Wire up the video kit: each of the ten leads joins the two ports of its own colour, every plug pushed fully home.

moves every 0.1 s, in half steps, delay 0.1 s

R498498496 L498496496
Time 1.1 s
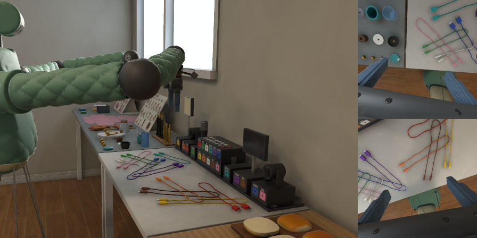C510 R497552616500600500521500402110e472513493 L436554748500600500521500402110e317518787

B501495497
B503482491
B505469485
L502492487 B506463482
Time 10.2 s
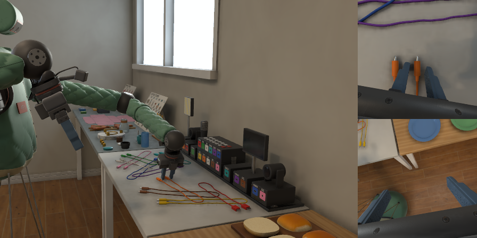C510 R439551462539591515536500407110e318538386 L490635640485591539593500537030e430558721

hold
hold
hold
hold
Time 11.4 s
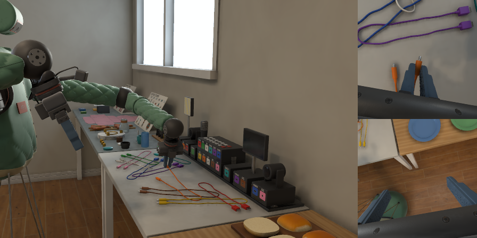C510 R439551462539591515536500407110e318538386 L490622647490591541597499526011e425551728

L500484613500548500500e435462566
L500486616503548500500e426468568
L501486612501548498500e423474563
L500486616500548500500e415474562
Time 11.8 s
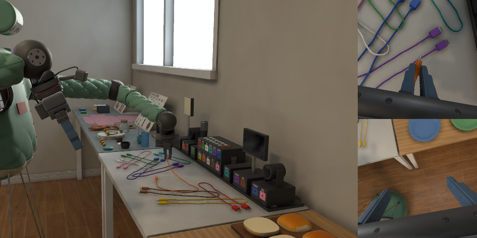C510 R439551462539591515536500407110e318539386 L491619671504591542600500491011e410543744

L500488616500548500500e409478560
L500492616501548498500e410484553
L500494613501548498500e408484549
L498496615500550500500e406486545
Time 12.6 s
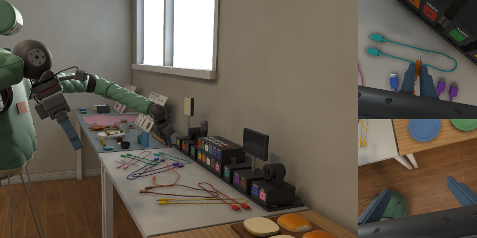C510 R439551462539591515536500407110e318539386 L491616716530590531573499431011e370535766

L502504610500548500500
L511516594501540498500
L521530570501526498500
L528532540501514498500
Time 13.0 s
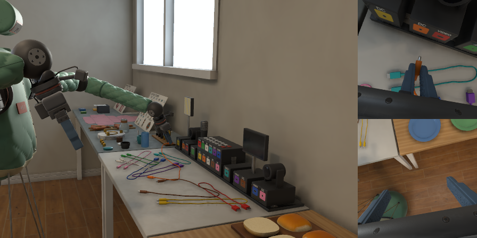C510 R439551462540591515536500407110e318539386 L493619742539590518543499410011e356535770

L526526519
L514512505
L504502501
L498496499
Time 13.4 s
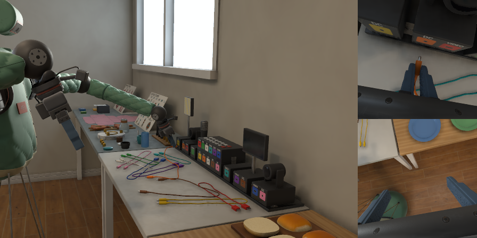C510 R439551463539591515536500407110e318539386 L498625748541590516537499407011e359537769

hold
hold
hold
L500498497
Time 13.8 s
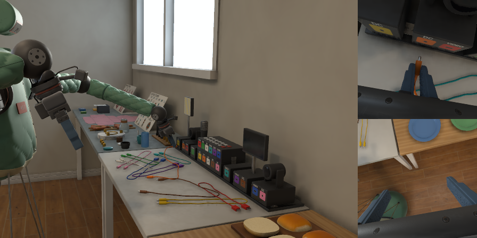C510 R439551463539591515536500407110e318539386 L498625748541590516537499407011e359537769

L501498496
hold
hold
hold
L512496504499500502500
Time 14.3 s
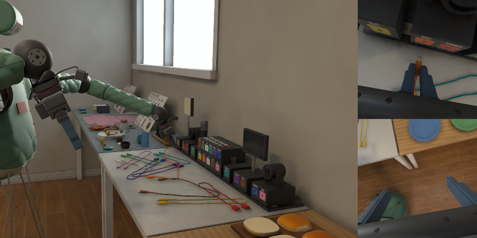C510 R439551462539591515536500407110e318539386 L498625747541590516537499407011e359537769

L526496509500502503500
L533498512e537498490
L531498512e534496490
L525496510
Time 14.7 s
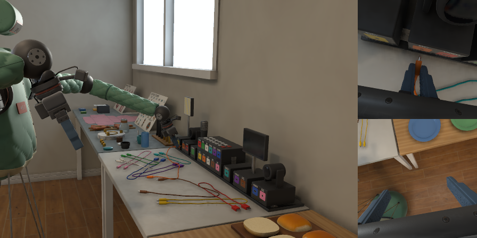C510 R439551462539591515536500407110e318539386 L503625749540590516536500407011e364537768

L519494508
L517494510
L520496510
hold
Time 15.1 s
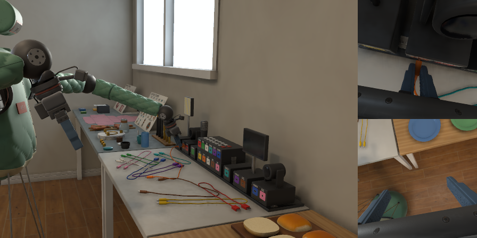C510 R439551462540591515536500407110e318539386 L507625750539591515536500407011e367537767

L513498507
hold
hold
L511498508
L514498508
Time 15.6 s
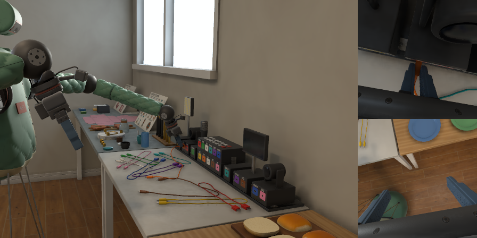C510 R439551462539591515536500407110e318539386 L508625750538591515536500407011e369537766

hold
L513498507502500494500
L506498505
L500498503
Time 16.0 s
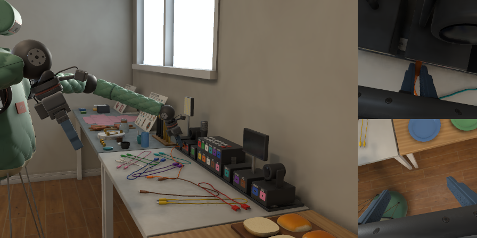C510 R439551462539591515536500407110e319539386 L508625750538591515536500407011e369537766

L499498502
L497496500
hold
hold
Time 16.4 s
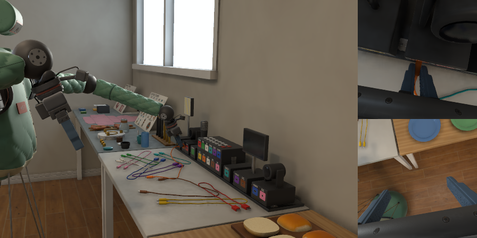C510 R439551462539591515535500407110e318539386 L508625750539591515536500407011e368537767

L498496499500500500515
hold
hold
hold
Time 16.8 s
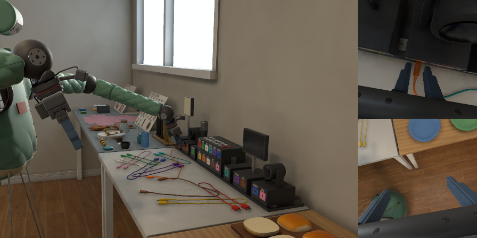C510 R439551462539591515536500407110e318539386 L508625750539591515536500407026e368537767

L492490497
L484474495
L473458483500508497500
L461446465498522499500
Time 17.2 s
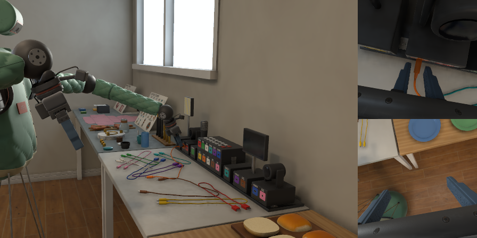C510 R439551463539591515536500407110e318539386 L506623750540591515536500407026e366536767

L459452443500544500500e466484510
L468472425500566500500e475486507
L474490412500580500500
L474500410500584500500
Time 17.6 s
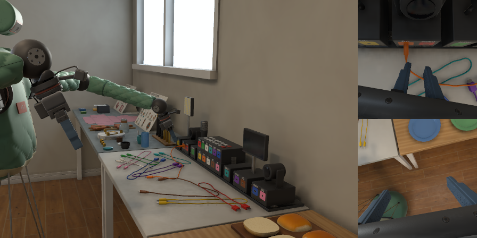C510 R438551462540591515536500407110e318539386 L499614739543590503507500400026e357533770

L477500409500584500500
L474500410499584502500
L476498411499584502500e526504494
L474496410498584499500e540504489
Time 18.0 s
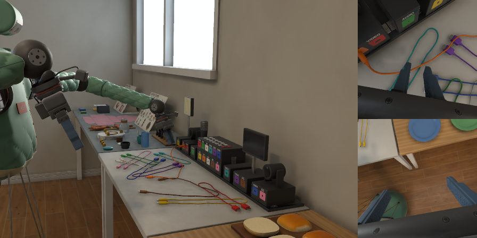C510 R439551462539591515536500407110e318539386 L494614720537591478449500414026e357534770

L474498412498582499500e547510487
L474498410500586500500e556508484
L473500411500586500500e560510482
L474494410500584500500e568508478
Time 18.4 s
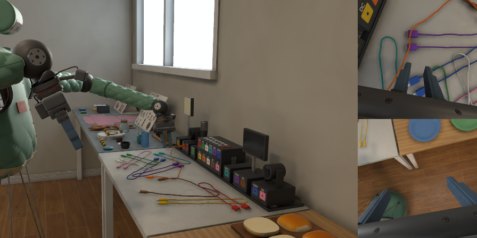C510 R439551462539591515536500407110e318538386 L489615701517590461409500459026e365535768

L473496414500582500500e570510474
L473498414500584500500e579510469
L473498414500584500500e583510464
L475498415500582500500e586508459
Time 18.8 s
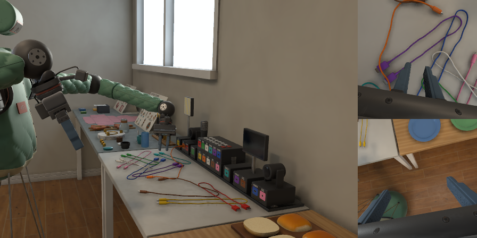C510 R439551462539591515536500407110e318539386 L483614682491590458402500520026e379537763

L473498414500582500500e590502454
L474498417500582500500
L474498417500582500500
L475498415500582500500e591504440
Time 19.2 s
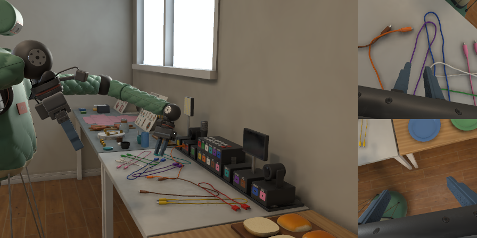C510 R439551462539591515536500407110e318539386 L478615664469591471431500572026e396538754

L474504420500580500500e588500436
L476514421498578499500e581508435
L481526442498558499500e565514444
L490536473500528500500
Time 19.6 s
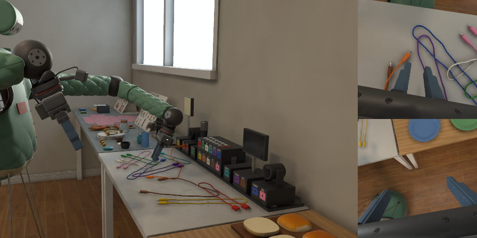C510 R439551462539591515536500407110e318539386 L473616647458591493484500599026e413538742

L497530498
L498514503
hold
hold
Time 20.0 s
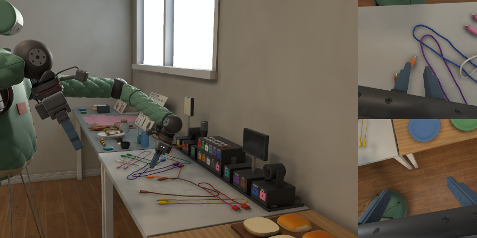C510 R439551462539591515536500407110e318539386 L472622643457590498496500600026e417541738

hold
hold
hold
L496498505
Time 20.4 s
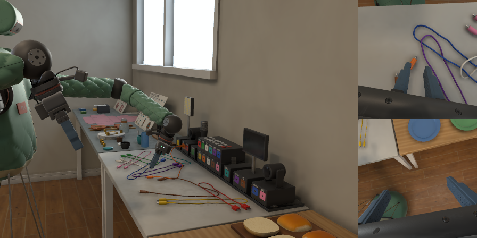C510 R439551462539591515536500407110e318539386 L472622643458591498496500600026e417541738

hold
hold
hold
L496510495499516492500
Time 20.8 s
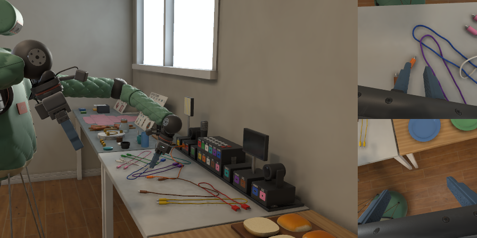C510 R439551462539591515536500407110e318539386 L472622643458591498496500600026e417541738

L494524491498532482500
L492538487498542476500
L492544487496542478500
L494542491496528485500e507516490
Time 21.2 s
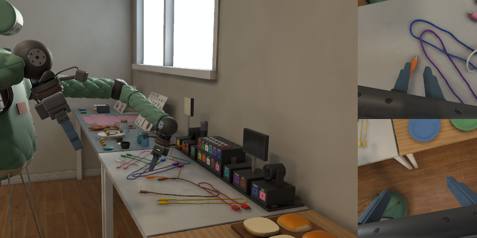C510 R439551462539591515536500407110e318539386 L471627641467594504515501599026e417542738

L497530498e507512490
Re511500498 L497516500e507504493
L497506500501500498474e506504495
hold
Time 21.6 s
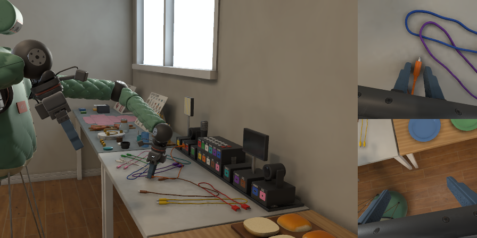C510 R439551462539591515536500407110e318539386 L471634640474596506527501596026e418544737

L499496502500500500500
hold
hold
hold
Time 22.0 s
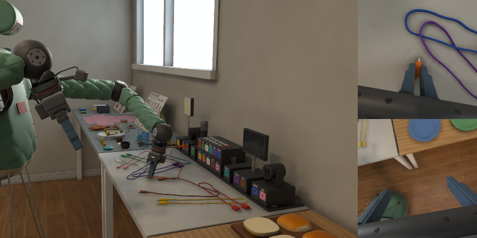C510 R439551462539591515536500407110e318539386 L471634640475596507527500596010e418544737

hold
hold
L497480500
L499460502500496500500
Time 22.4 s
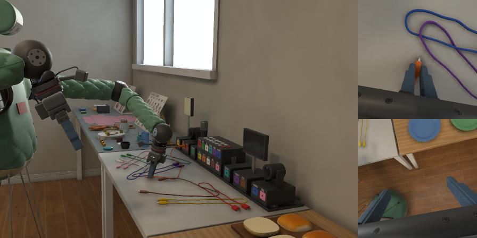C510 R439551462539591515536500407110e318539386 L471634640474596507527500596010e418544737

L507440507500478500500
L515434516499458502500
L524450525500438503500e483484517
L529472528499424504500e480494518
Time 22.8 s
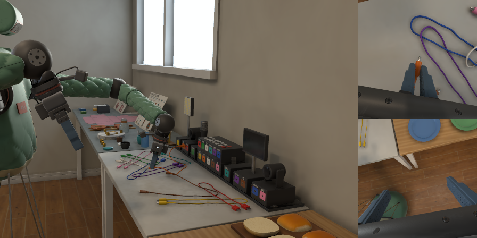C510 R439551462539591515536500407110e318539386 L473622642473596501506501600010e415541740

L535484530499418504500e476504520
L534488532498416503500e472506522
L532490531499418502500e473504520
L532488531499416502500e468502524
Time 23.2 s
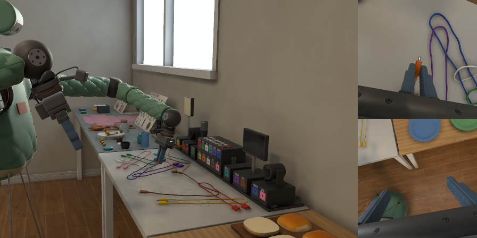C510 R439551462539591515536500407110e318539386 L481619648474595484449500586010e409540745

L533490529498416503500e469502522
L535492530496416502500e470502521
L535492530497418500500
L534492532497418500500
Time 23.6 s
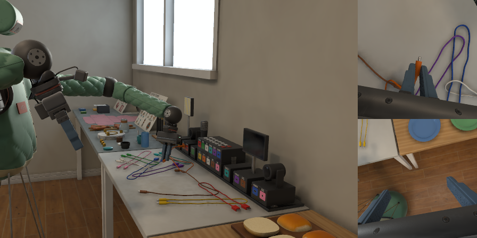C510 R439551462539591515536500407110e318539386 L488618654487595470409500541010e402540750

L532494531496416499500e469500519
L533494529496418499500e478496514
L535494530496416499500e482492512
L534494532496416499500
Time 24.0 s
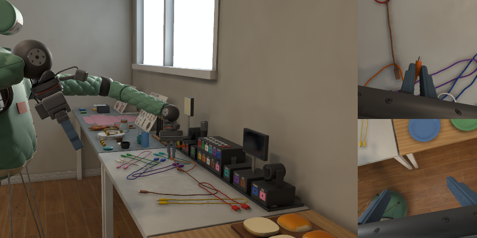C510 R439551462539591515536500407110e318539386 L496617661507594466402500481010e395539754

L534496532497418498500
L534496532498418499500
L534498532498416499500
L534498532498416496500e508498496
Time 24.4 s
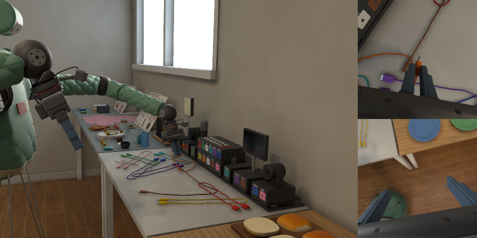C510 R439551462539591515536500407110e318540386 L504616667526593474431500428010e391538757

L532500531498418496500e516496492
L534498532500418497500
L534500535500414497500
L535504533500418497500
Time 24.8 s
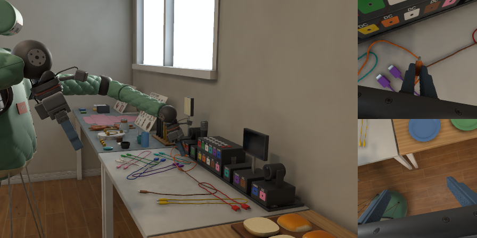C510 R439551462539591515536500407110e318539386 L511617674538592494484500401010e394538755

L540518534501426496500e547516470
L543530533501438496500
L540532524500464497500
L528526516500488500500
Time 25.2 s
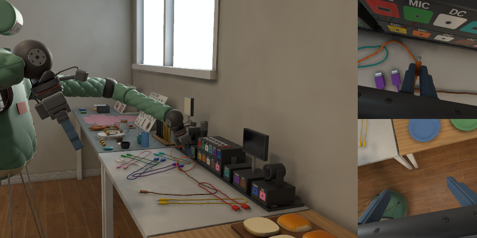C510 R439551462539591515536500407110e318539386 L520622680539591513533499406010e402541750

L514514508
hold
hold
hold
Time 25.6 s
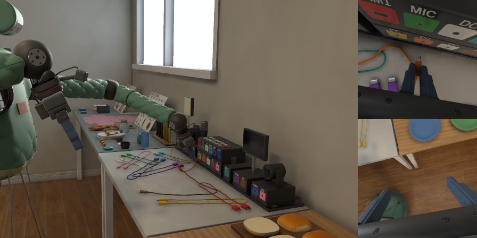C510 R439551462539591515536500407110e318539386 L523625681538591514535500406010e404543748

L499498502
hold
L505498504
L516498509
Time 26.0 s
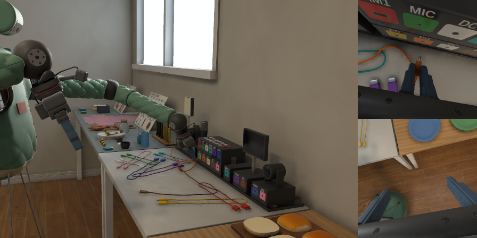C510 R439551462539591515536500407110e318539386 L523625681538591514535500406010e404543748

L525498513
L531498515501500498500
L528498513e522500484
L520498510e517500487
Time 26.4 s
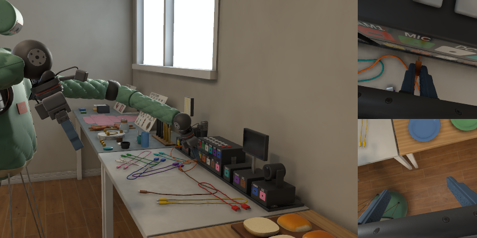C510 R439551462539591515536500407110e318539386 L529625684539591514535500406010e407544746

L513496507e511500491
hold
hold
hold
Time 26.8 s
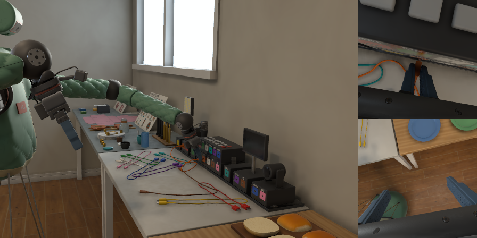C510 R439551462540591515536500407110e318539386 L531625684538591514535500406010e408543745

hold
L506498505
L511498505
L511498505
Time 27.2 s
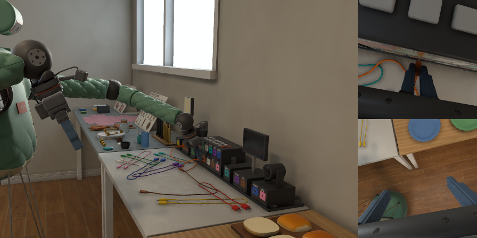C510 R439551462539591515536500407110e318539386 L531625685538591514535500406010e408543745

hold
hold
hold
L514498508
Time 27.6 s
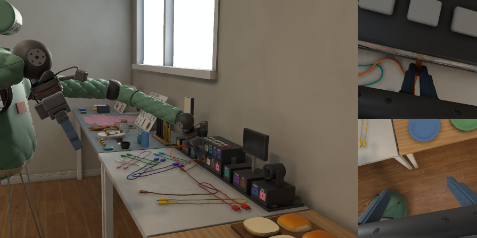C510 R439551462539591515536500407110e318539386 L531625685537592514535500406010e409543745

L516498509
L514498508
hold
hold
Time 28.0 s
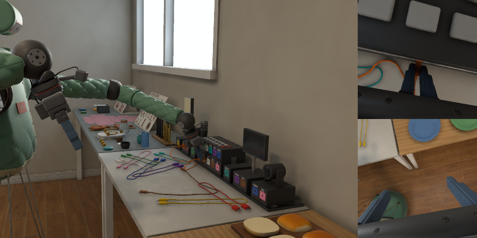C510 R439551462539591515536500407110e318539386 L532625685537592514535500406010e409543744

L513498507
L516498509
hold
hold
L508498506
